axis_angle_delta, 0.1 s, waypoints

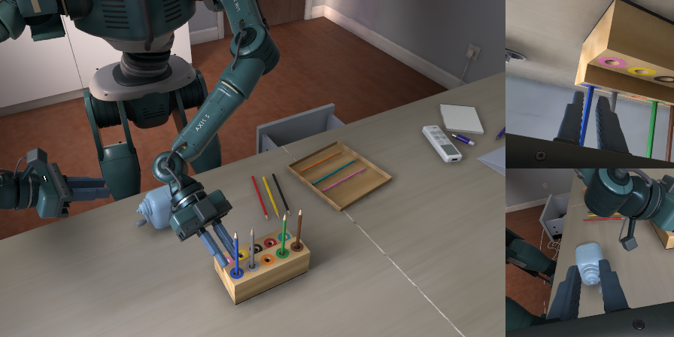R 427 -191 172, -15 90 -42, 99 16 -1, 22. L 625 -2 91, 83 25 -50, -28 96 1, 16. Base. Camera 1124 -171 762, -70 31 -65, 40 92 0

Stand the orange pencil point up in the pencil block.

right position: 0.0 0.1 -0.1; rotation: 0.26 -0.19 0.95 0.8
left position: -3.8 1.7 4.0; rotation: -0.91 0.30 0.30 12.9; gripper: 1.7
base: 0.0 0.0 0.0
